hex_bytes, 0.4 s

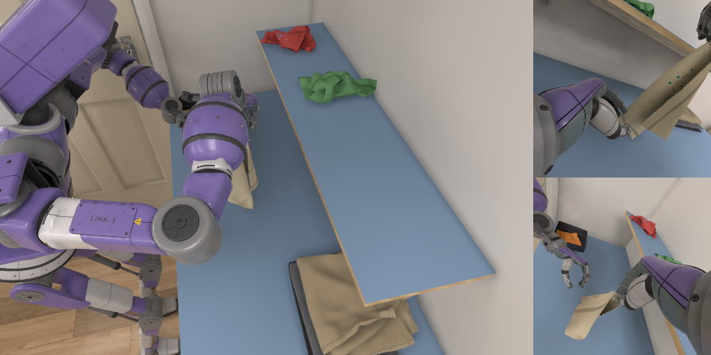R -83 596 673, 0 100 0, 31 0 95, 0, tips 15 41 124, 20 54 123, 4 50 122, -12 60 122. L -163 792 766, 32 53 -78, -92 0 -38, 23, tips 15 -28 124, 21 -66 125, 4 -66 125, -12 -66 122. Base. Camera 1700, -2 76 65, 100 3 0

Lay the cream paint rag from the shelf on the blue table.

800800800800800800FFF8008008008008008008008008008008008008467FD8E587A8127ACE517F882981280080D8088008148008007FB801800800800
